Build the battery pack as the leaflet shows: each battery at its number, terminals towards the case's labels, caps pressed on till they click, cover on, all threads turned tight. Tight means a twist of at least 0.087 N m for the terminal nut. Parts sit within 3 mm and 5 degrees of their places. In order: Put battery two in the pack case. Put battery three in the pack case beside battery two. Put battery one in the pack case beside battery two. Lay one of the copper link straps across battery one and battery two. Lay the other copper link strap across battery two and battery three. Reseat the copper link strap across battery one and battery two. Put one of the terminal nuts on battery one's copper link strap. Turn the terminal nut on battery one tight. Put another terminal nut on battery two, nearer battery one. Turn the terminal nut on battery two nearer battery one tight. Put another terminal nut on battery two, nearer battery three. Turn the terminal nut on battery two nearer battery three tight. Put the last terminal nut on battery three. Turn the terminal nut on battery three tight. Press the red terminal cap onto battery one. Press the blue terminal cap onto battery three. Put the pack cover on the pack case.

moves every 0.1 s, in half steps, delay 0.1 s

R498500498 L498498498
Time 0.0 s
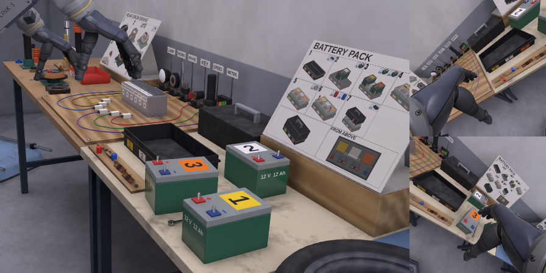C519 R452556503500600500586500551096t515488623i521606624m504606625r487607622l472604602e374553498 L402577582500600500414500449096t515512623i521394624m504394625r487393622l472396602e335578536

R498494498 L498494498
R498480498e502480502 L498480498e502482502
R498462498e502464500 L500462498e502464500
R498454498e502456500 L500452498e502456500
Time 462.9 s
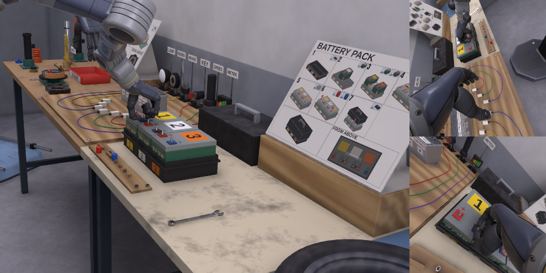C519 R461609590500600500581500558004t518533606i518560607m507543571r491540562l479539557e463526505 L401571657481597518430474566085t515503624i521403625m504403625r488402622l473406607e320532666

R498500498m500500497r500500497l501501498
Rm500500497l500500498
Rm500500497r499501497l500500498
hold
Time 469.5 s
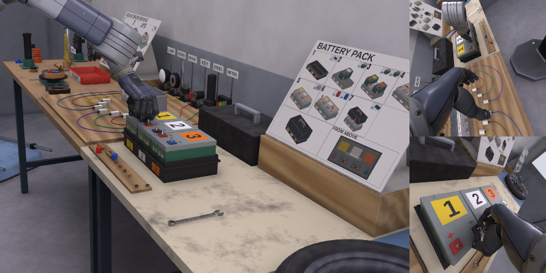C519 R461609589500600500586500448006t514530607i519559606m507545563r490543556l478542551e453543529 L401571657481597518430474566085t515503624i521403625m504403625r488402622l473406607e320532666

R503498496500458500500
R505496497500420500500i499504502e532470442
R503496494500402500500i500504502
R501498496500398500500t501501500m500499503r500499502l500500502e535446423
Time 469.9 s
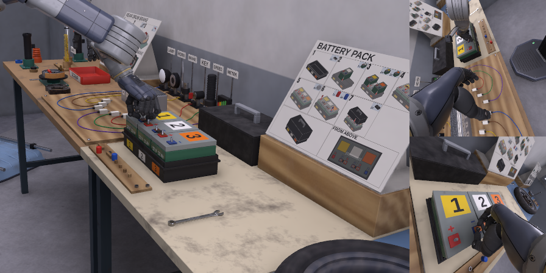C519 R461609590500600500597500477007t514531607i518561608m507545563r490543556l478542551e456540522 L401572657481597518430474566085t515503624i521403625m504403625r488402622l473406607e320532666

R500500500502398500500t502501500i500500499m500500506r500500504l501499504
R500500500502400500500i500499499m500498507r500499505l500499503e527430432
R498498500500400500500t502501499m500500506r501497505l501498505
R500498500500406500500i500499500m499500505r500497504e520418467
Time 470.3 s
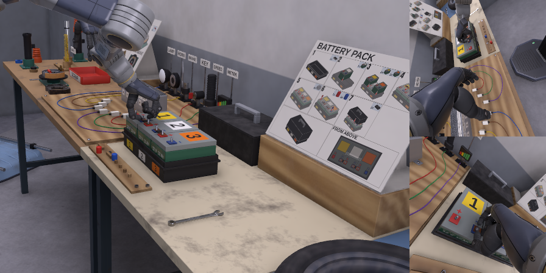C519 R462609589500600500586500551007t516531607i518563608m507544568r490543560l478541554e463528507 L401571656481597518430474566085t515503624i521403625m504403625r488402622l473406607e320532666

R500496500502440500500r500498503l501499504
R502496498t501501500m500500502r500500502
Rt500501500m500500501r500500502
Rm500500501
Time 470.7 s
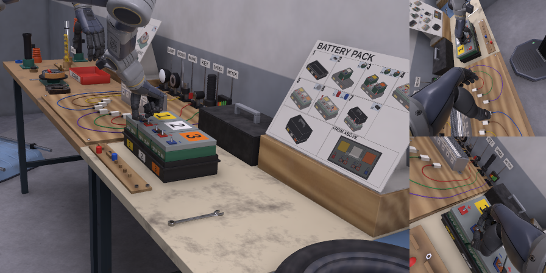C519 R462609590501600500555500584006t517532606i518562608m506543573r490540564l479539559e466516502 L401571657481597518430474566085t515503624i521403625m504403625r488402622l473406607e320532666

Rr500500501
hold
R496500499
hold
hold
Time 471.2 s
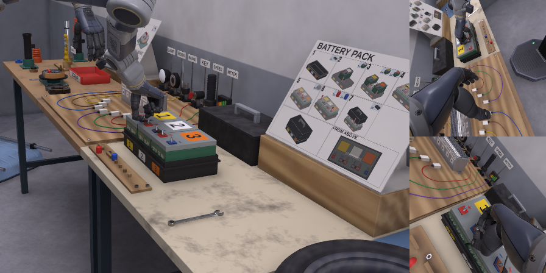C519 R462609590500600500555500583006t517532606i518562608m506543574r490540565l479539559e466517502 L401571657481597518430474566085t515503624i521403625m504403625r488402622l473406607e320532666

hold
Rt500504500i500495500
hold
Rt500504500i500499500
Rt500500499i500497498
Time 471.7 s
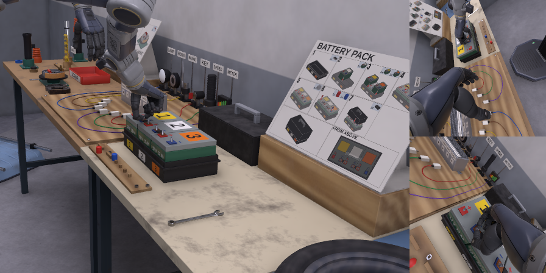C519 R462609590500600500555499583003t517534607i518561609m506543574r490540565l479539559e465517502 L401571657481597518430474566085t515503624i521403625m504403625r488402622l473406607e320532666

Rt501507495i502490494m500500498r500501499l500500499
Rt502514491i504483489m500500497r500500497l500500497
Rt503520488i505478485m500500497l501500497
Rm500500497r500500497
Rm500500497r500500497l501501498
Rt503521487m500500497l501501498
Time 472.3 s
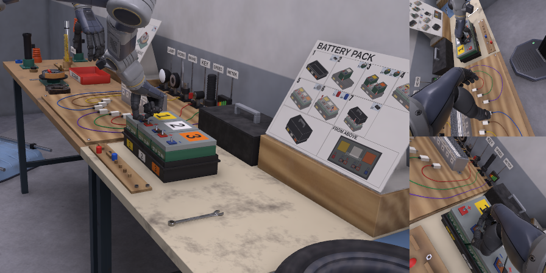C519 R462609590500600500555499583003t517535606i518561609m506543570r490540562l479539556e465517502 L401571657481597518430474566085t515503624i521403625m504403625r488402622l473406607e320532666

Rm500500497r500500497l500500498
Rm500500497r500500497l500500498
Rm500500497l500500498
Rm500500497r500501498l500501498
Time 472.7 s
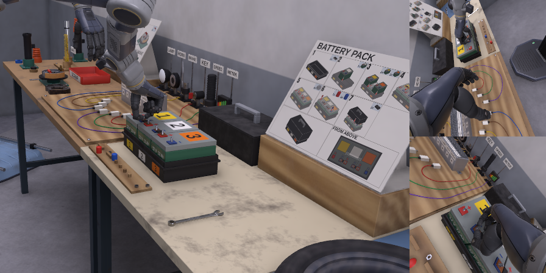C519 R462609590500600500555499583003t517535606i518561609m506543567r490540559l479540554e465517502 L401571657481597518430474566085t515503624i521403625m504403625r488402622l473406607e320532666

Rm500501498
Rm500501498l500501499
Rm500501499r499501499l500501499
hold
Rr499501499l500501499
Rr500502499
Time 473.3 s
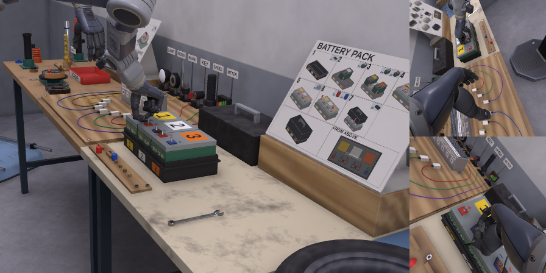C519 R462609590500600500555499583003t517535606i518561609m506545563r490542556l478542551e465517502 L401571657481597518430474566085t515503624i521403625m504403625r488402622l473406607e320532666

hold
hold
hold
hold
hold
hold
Ri505478484
Rt503520487
Rt503520488
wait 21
R496502497500502500500
R496508497500508500500
R496510497500518500500
R496510497500530502500
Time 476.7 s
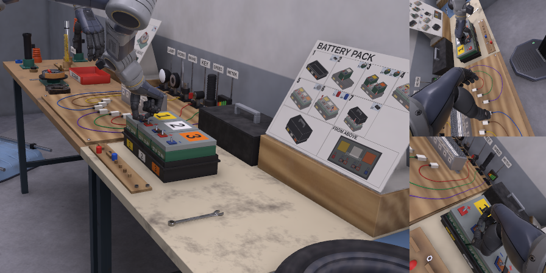C519 R462609590501600501559499580003t517535606i518561608m506545563r490543556l478542551e465518502 L401571656481597518430474566085t515503624i521403625m504403625r488402622l473406607e320532666

R499510496500538502500t504520489
R499510496500542500500e491540519
R498508498498544500500
R498508498498544500500
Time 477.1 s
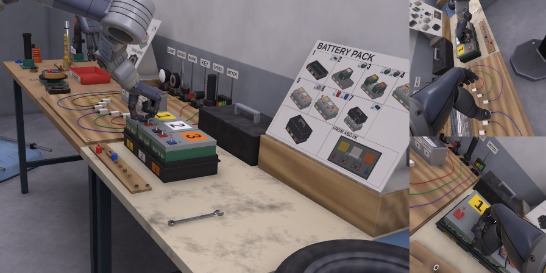C519 R461609590500600501580499560002t515535605i518560608m506545563r490543556l478542551e463526503 L401571656481597518430474566085t515503624i521403625m504403625r488402622l473406607e320532666

R498508498500542502500
R498508498500544502500e487532530
R499508496498536500500t507520489i504479485e491522529
Rt506519488i503483489
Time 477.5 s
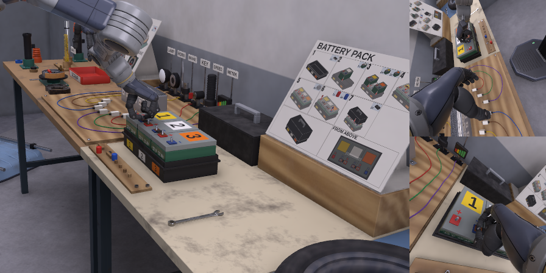C519 R461609590500600501594500533000t514536605i519557606m506545563r490543556l478542551e461533509 L401571657481597518430474566085t515503624i521403625m504403625r488402622l473406607e320532666

R498508498500506500500t506520488
hold
hold
R500508498500516500500
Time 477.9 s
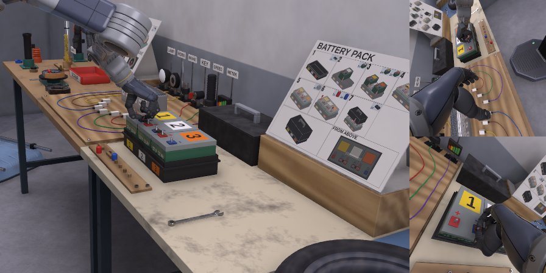C519 R461609589500600501596500529000t514536605i519557606m506545563r490543556l478542551e460534510 L401571656481597518430474566085t515503624i521403625m504403625r488402622l473406607e320532666

R498508498500532500500
R498508498500538500500
R498508498498540502500e486522534
R498508498500540502500e486518536
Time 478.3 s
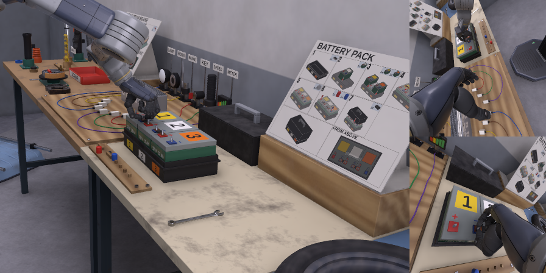C519 R461609589500600500600500503000t512536605i519557607m506545563r490543556l478542551e458539516 L401571657481597518430474566085t515503624i521403625m504403625r488402622l473406607e320532666

R498508498500536500500
R498508498500524500500
hold
hold
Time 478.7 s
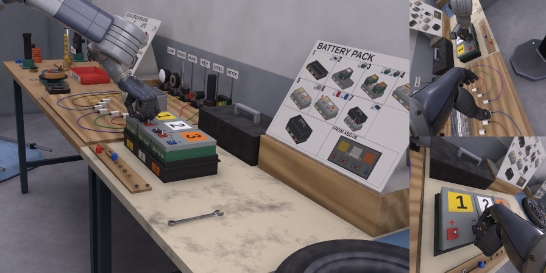C519 R461609589500600501599500486000t512537605i519557606m506545563r490543556l478542551e456541519 L401571657481597518430474566085t515503624i521403625m504403625r488402622l473406607e320532666

R498500498t506515492i502486492
R500494498t502505498i500495498
R500492500t500499500i500501500
Rt500497500i500502500
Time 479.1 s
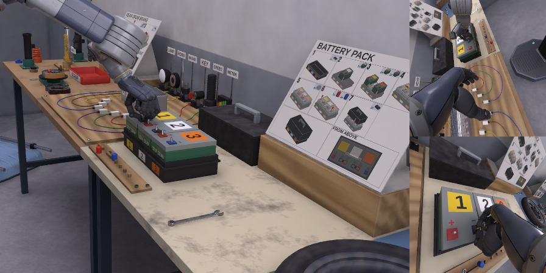C519 R461609589500600500599500486000t512536606i519556607m506545563r490543556l478542551e456541519 L401572657481597518430474566085t515503624i521403625m504403625r488402622l473406607e320532666

Rt499496500i500504500
Rt501496500i500504500m500500502r500499501l500499501
Rt503498500i499503500m500499506r500499502
Rt504499500i499502500m500500506r500498506l501498505
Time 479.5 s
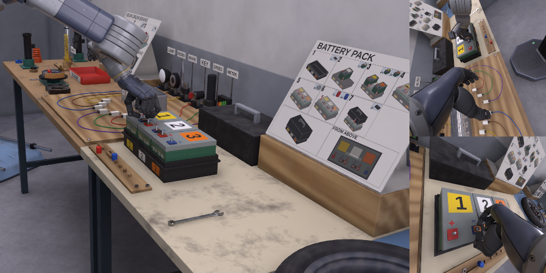C519 R461608589500600501599500485005t512533606i519560607m506545564r490542556l478542551e456541520 L401571657481597518430474566085t515503624i521403625m504403625r488402622l473406607e320532666

Rt504499501m500500506r500499504l500499503
R499500496i499501501m500500506l501498506
R499490496m500500502r500498503
R498470498498500500500m500500502r500498503l501499504
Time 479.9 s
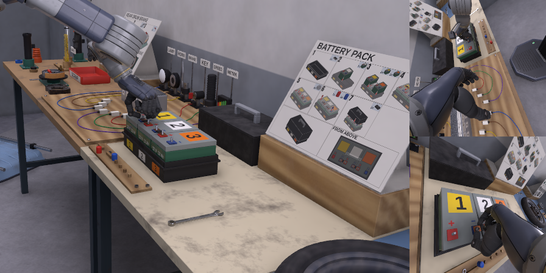C519 R461608589500600500599500485006t517532606i518562608m506544572r490541561l478539556e456541520 L401571657481597518430474566085t515503624i521403625m504403625r488402622l473406607e320532666

R481464491498506500500m500500502r500499503
R449474477500514500500m500500502r500500502e497506508
R425492465500524500500e486522512
R411508461500528500500m500500501r500501502e471540516
